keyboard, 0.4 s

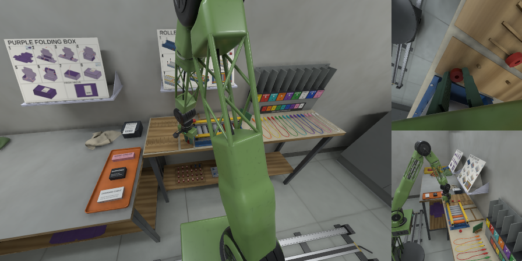R -42 620 584, 6 99 8, -80 0 60, 25. Base. Camera 627, 0 66 75, 100 0 0

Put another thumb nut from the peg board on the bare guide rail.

> d1 r31 q9 x10
